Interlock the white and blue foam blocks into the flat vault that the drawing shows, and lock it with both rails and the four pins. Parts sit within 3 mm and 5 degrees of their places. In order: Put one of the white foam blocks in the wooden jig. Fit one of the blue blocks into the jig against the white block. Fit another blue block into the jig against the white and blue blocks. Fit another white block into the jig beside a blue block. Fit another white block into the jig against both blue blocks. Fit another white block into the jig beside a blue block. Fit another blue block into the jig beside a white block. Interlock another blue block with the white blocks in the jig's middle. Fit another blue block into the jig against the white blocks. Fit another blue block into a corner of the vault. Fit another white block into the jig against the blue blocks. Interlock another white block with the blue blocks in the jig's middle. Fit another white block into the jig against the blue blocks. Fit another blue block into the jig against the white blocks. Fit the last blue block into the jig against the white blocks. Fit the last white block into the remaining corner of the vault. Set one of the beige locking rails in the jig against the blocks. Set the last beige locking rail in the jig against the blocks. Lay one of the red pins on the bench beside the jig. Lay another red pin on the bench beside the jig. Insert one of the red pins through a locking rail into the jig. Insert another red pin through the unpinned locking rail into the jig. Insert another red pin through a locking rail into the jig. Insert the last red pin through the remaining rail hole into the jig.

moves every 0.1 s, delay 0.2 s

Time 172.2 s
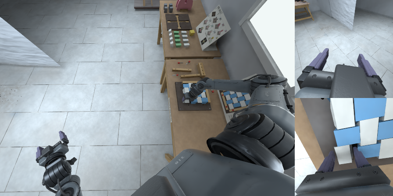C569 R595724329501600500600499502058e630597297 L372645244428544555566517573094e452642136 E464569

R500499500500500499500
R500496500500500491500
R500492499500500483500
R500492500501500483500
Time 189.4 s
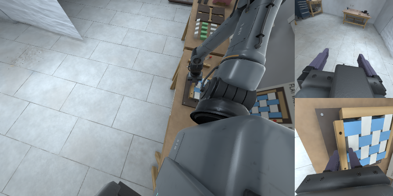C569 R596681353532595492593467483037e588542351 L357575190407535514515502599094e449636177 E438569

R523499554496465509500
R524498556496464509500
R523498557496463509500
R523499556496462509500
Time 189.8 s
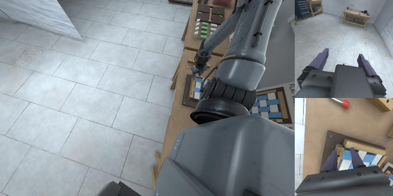C569 R603680371524597499594476523042e586540351 L357575190407535514515502599094e449636177 E438569

R524499556496462509500
R524499554496464508500
R521500549497468507500
R517502541498473506500
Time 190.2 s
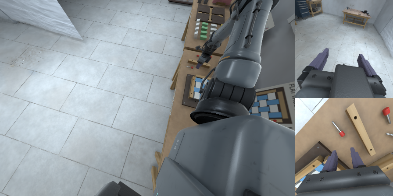C569 R614679396510599502569492572042e587547353 L357575190407535514515502599094e449636177 E438569

R512507528499483504500
R508511517500493502500
R504509508
R501504503
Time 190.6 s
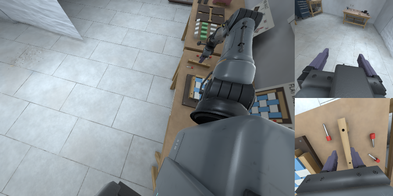C569 R622681415500600500535500594042e591565353 L357575190407535514515502599094e449636177 E438569

R500501502
hold
hold
hold
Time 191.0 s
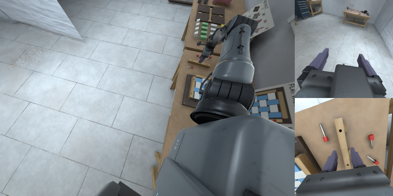C569 R622683416500600500535500594042e592571352 L357575190407535514515502599094e449636177 E438569

R500509501500499500500
R501518502
R502522499
R500519499500500500460
R499512501500500499460
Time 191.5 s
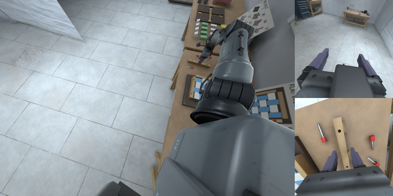C569 R623687417500600500534500594042e593577351 L357575190407535514515502599094e449636177 E438569

R499505502500500499460
R500501501
R501501500500500500465
hold
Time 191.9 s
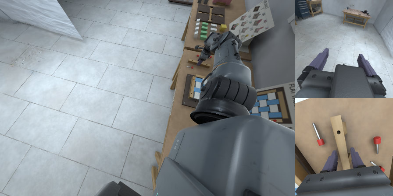C569 R623692417500600500534500594041e591587351 L357575190407535514515502599094e449636177 E438569

hold
hold
hold
R501492498
R501484499
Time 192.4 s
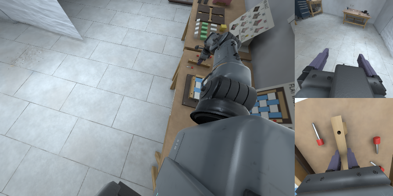C569 R623692417500600500534500594023e591587350 L357575190407535514515502599094e449636177 E438569

R501477502
R499476501
R498476500
R498477497
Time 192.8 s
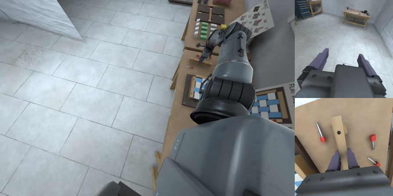C569 R623685417501600500534500594023e593577351 L357575190407535514515502599094e449636177 E438569

R499478492
R499481484
R498490469500499501500
R496497455
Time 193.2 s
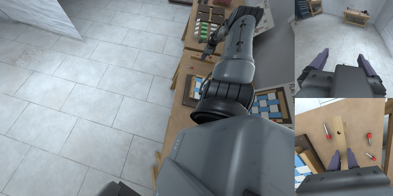C569 R622677415500600500534500594023e590563354 L357575190407535514515502599094e449636177 E438569

R495500443499499500500
R494500438
R494500436499499500500
R495500436499498500500
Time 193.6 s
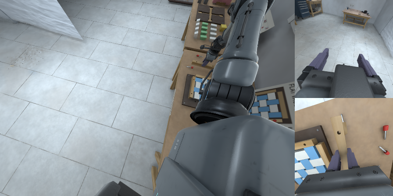C569 R621674393500600500533500595023e586548353 L357575190407535514515502599094e449636177 E438569

R495500436
R494500436500499500500
R494500436500499500500
R494500437499499500500
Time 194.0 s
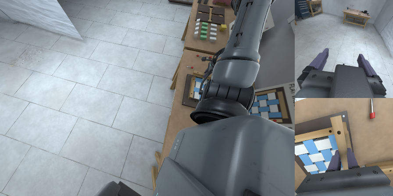C569 R618674369500600500531500595023e582539352 L357575190407535514515502599094e449636177 E438569

R494501437499499501500
R494501437500498501500
R494500437
R494500440499499500500
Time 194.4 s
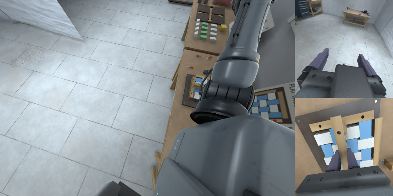C569 R616674341500600500529500596023e581538352 L357575190407535514515502599094e449636177 E438569

R495500448
R497502460500499500500
R498507476
R499510488
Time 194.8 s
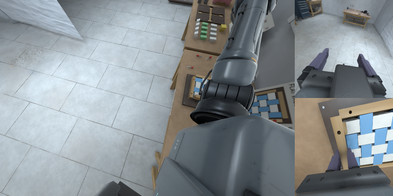C569 R613674313500600500527500596023e586546353 L357575190407535514515502599094e449636177 E438569

R500507496
R500503499
hold
hold
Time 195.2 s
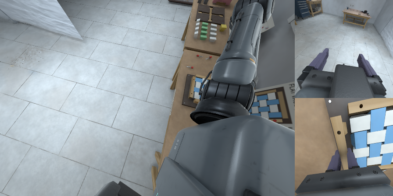C569 R613677308500600500527500596023e590552353 L357575190407535514515502599094e449636177 E438569

R499508501
R499516502
R499520502499501500500
R500519502
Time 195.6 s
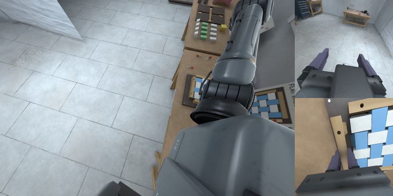C569 R613679308500600500527500596023e590553352 L357575190407535514515502599094e449636177 E438569

R499515502
R500509501500500500514
R500504500500500500509
R500501500
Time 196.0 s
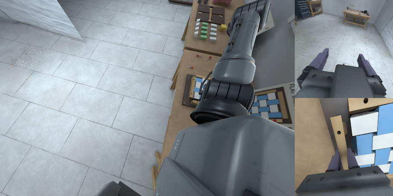C569 R612687309500600499528501596023e593559352 L357575190407535514515502599094e449636177 E438569

hold
hold
hold
R500499500502500499500
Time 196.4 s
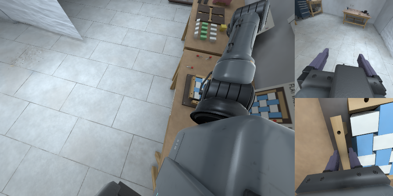C569 R612688309500600499528501596032e593560352 L357575190407535514515502599094e449636177 E438569

R499497500510500497500
R499495499518500495500
R500495499521500494500
R502495500521500494500
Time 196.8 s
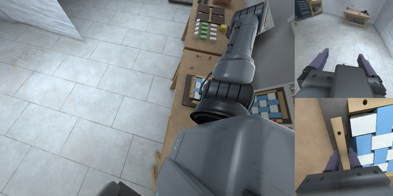C569 R612687309502600510527490596032e594561351 L357575190407535514515502599094e449636177 E438569

R503497503513500496500
R504498506505500498500
R503499511
R502500510
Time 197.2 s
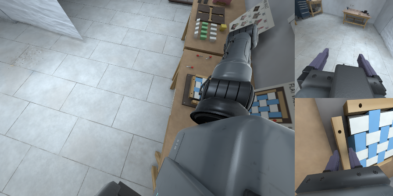C569 R613685309509594532526467591032e600576347 L357575189407535514515502599094e449636177 E438569

R502501507
R502500506
R501500504
R500499502
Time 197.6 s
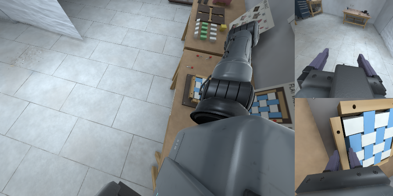C569 R614685312509594532526466591032e599574348 L357575190407535514515502599094e449636177 E438569

R500492498
R499483496
R499472498
R500465502500502501540
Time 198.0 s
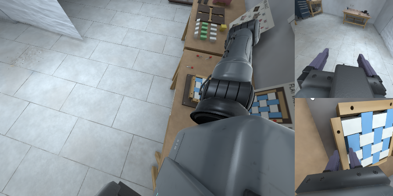C569 R614683313509594532526466591032e599573349 L357575190407535514515502599094e449636177 E438569

R503470515501505502540
R505480530501509504540
R507486545501513506540
R508487556501517507540
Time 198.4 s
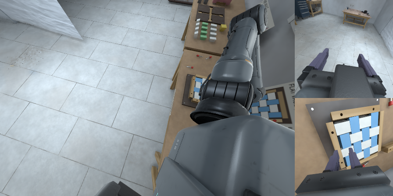C569 R614670317509594533531466589032e595563351 L357575190407535514515502599094e449636177 E438569

R509487560501518507533
R510486561502519507500
R510486561502519508500
R510486561502519508500
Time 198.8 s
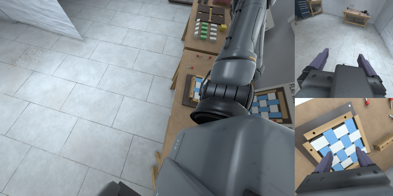C569 R617665338507594532552469579072e583543353 L357575190407535514515502599094e449636177 E438569

R510486561502519508500
R509487561501519508500
R510487561501519507500
R510486561502518507500
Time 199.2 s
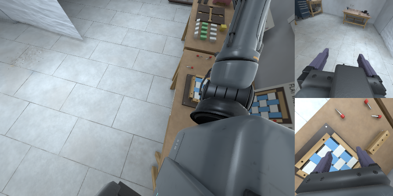C569 R622658368505594533579476557076e576532351 L357575190407535514515502599094e449636177 E438569

R510486561502518508500
R509487561502519508500
R509487561502519507500
R510487561502519507500
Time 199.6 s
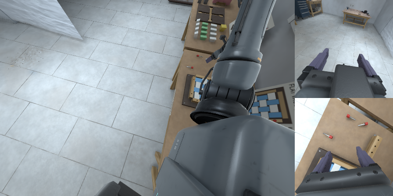C569 R626653396503594534594486532076e578531350 L357575190407535514515502599094e449636177 E438569

R510487560503519507500
R510487560503518507500
R509488555502516507500
R508490548502514506500
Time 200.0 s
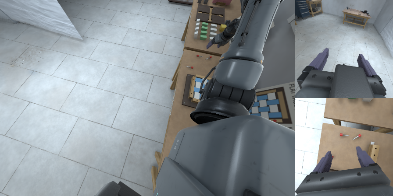C569 R630647419503594535600495507076e585537350 L357575190407535514515502599094e449636177 E438569

R506493536502511504500
R503496523501507503500
R502498511501504501500
R501500503501501500500
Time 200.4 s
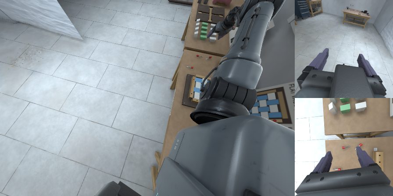C569 R633642441502593537599504484076e593551351 L357575190407535514515502599094e449636177 E438569

hold
hold
R500501500
R500503500e499506501 L500503500e500503500
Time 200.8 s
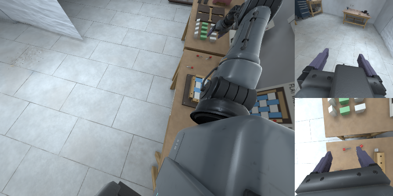C569 R634642443502593537598505482076e594554351 L357575190407535514515502599094e449636177 E438569

R500509500e499511501 L500509500e500509500
R500515500e500516500 L500515500e500515500
R500520500e501520500 L500519500e500519500
R500524500e501523500 L500524500e502522499
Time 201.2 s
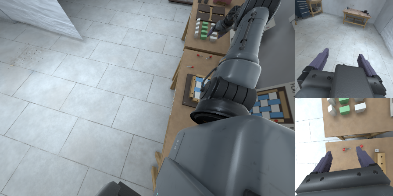C569 R637645439503593537598505480076e595557348 L355578191408535516517502598094e448638177 E438569

R500525500e500524500 L500525500e503523498
R500524500e500523500 L500524500e503522499
R500520500e500520500 L500520500e500520500
R500518500e500519500 L500519500e499520500
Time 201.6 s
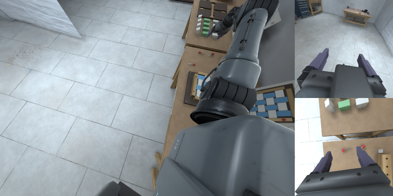C569 R637647441502593537598505482076e596558350 L358579190407535514516502599094e452638176 E438569

R500519500e500520500 L500519500e499520500
R500521500e500521500 L500521500e500520500
R500521500e500521500 L500521500e500520500
R500520500e500520500 L500520500e500520500
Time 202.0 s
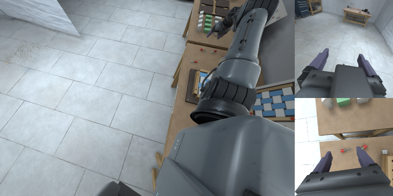C569 R637643442502593537598505482076e596556350 L359576190407535514516502599094e452636176 E438569

R500519500e500519500 L500519500e500520500
R500518500e500519500 L500519500e499519501
R500520500e501520500 L500520500e500520500
R500520500e501520500 L500520500e500520500
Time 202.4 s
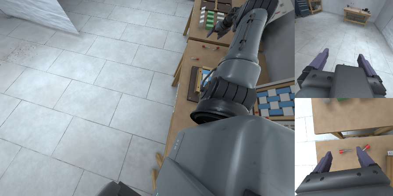C569 R635643445502593537598505483076e595556353 L359576190407535513515502599094e453636177 E438569

R500519500e500519500 L500519500e499520500
R500517500e500518500 L500518500e498519501
R500514500e500516500 L500514500e495517503
R500509500 L500508500e496510502
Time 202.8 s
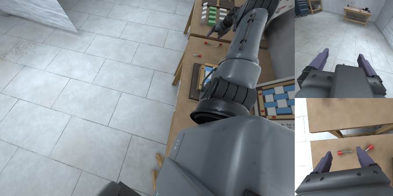C569 R635644443502593537598505482076e595556351 L358577190407535514516502599094e451636177 E438569

hold
hold
R500501500
hold
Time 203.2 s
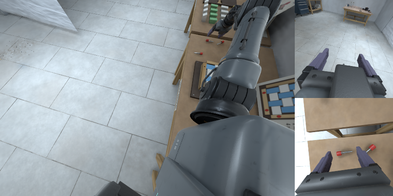C569 R629638444501593538599505484076e590551352 L356571187407535513514502599094e448632176 E438569

hold
R499508501
R499516502
R499519502
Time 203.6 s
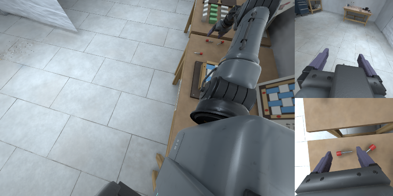C569 R629639444501593538599505484076e590551352 L356571187407535512514502599094e448632176 E438569

R499518502
R500514501
R500510500500500500460
R500506500500500500460
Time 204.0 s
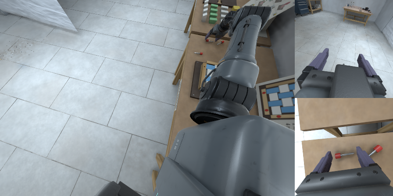C569 R628647445501593537599505484076e591558352 L356571187407535512514502599094e448632176 E438569

R500504501500500500460
hold
R500500500500500500460
R500500500500500500490
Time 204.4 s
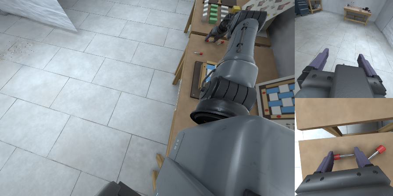C569 R628649446501593537599505484063e591561352 L356571187407535512514502599094e448632176 E438569

R501500500500500500490
R500501500500500500490
hold
hold
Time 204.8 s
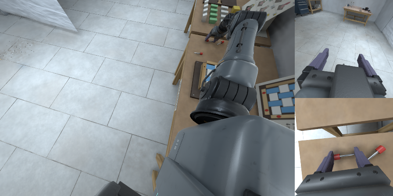C569 R629649445501593537599505484063e591562352 L356571187407535512514502599094e448632176 E438569

hold
hold
R500493497
R501486492
R503484485
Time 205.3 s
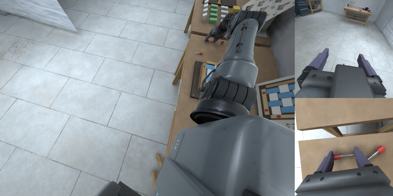C569 R629649446501593537599505484063e591562352 L356571187407535512514502599094e448632176 E438569

R503489476500501500500
R504494462500502500500
R505499451500502500500
R506500443500503500500
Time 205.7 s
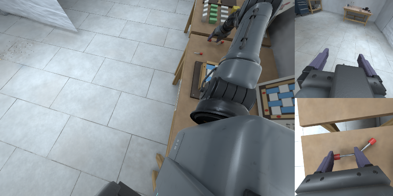C569 R630644439502593538598505483063e589548352 L356571187407535513514502599094e448632176 E438569

R506500440499503501500
R506501441499503501500
R506501443499503500500
R505502451499503500500
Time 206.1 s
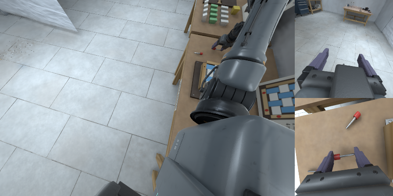C569 R633643412503592538598505479063e586531349 L356571187407535513514502599094e448632176 E438569

R504504462
R502508476500501500500
R501511489500501500500
R501509496
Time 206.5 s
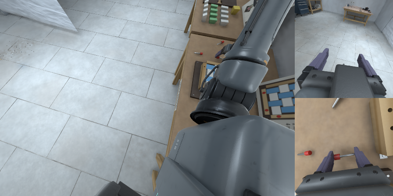C569 R635644392505593538597505475063e584525346 L356571187407535513514502599094e448632176 E438569

R501504499
hold
hold
R500503500
